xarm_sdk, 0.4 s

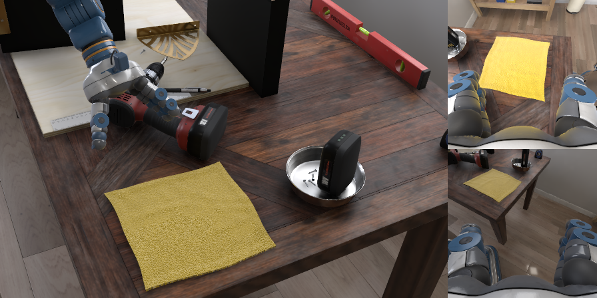R 393 -34 947, 34 81 -49, 94 -33 10, 115, tips 0 -72 116, 15 70 117, -15 70 117. L 272 432 919, 63 -41 -66, -55 -84 -1, 115, tips 0 72 116, 15 -71 117, -15 -71 117. Camera 642 -267 1546, -21 72 -66, 95 32 4
right.set_servo_cartesian([392.6, -34.4, 947.1, 168.5, -60.2, 80.6])
right.set_gripper_position(850)
right.move_thumb(0.0, -71.6, 115.8)
right.move_index(15.3, 70.4, 117.4)
right.move_middle(-15.3, 70.4, 117.4)
left.set_servo_cartesian([272.2, 432.1, 918.6, -179.2, -48.9, -33.9])
left.set_gripper_position(850)
left.move_thumb(0.0, 72.0, 115.6)
left.move_index(15.2, -70.7, 117.3)
left.move_middle(-15.2, -70.7, 117.3)

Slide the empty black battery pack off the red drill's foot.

right.set_servo_cartesian([392.6, -34.4, 946.8, 168.5, -60.2, 80.5])
left.set_servo_cartesian([276.3, 447.6, 916.4, -164.9, -42.9, -53.2])
